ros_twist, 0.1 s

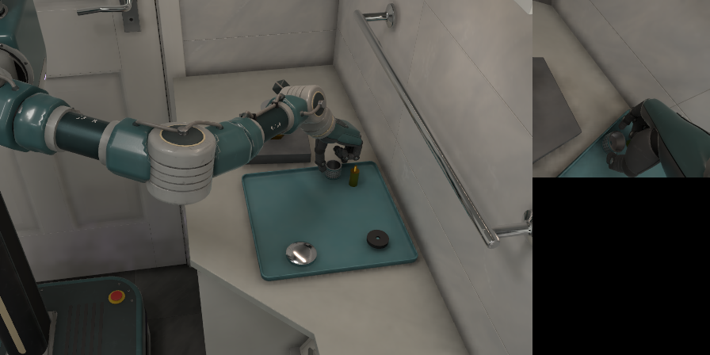R 680 -63 41, 0 -1 -100, 92 38 0, 26, tips 15 18 125, 15 75 126, 6 44 75, -10 40 67, -22 39 60. Base. Camera 378 -1001 879, 12 73 -67, 99 -15 1

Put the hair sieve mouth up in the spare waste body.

twist: {linear: {x: 0.000, y: -0.001, z: -0.006}, angular: {x: 0.00, y: 0.00, z: 0.00}}
gripper: {position: 0.022}
thumb: {thumb_x: 0.000, thumb_y: -0.014, thumb_z: 0.005}
index: {index_x: 0.001, index_y: 0.013, index_z: 0.005}
middle: {middle_x: 0.000, middle_y: -0.003, middle_z: -0.014}
ring: {ring_x: 0.003, ring_y: 0.000, ring_z: -0.013}
little: {little_x: 0.008, little_y: -0.001, little_z: -0.010}
cmd_vel: {linear: {x: 0.000, y: 0.000}, angular: {z: 0.00}}
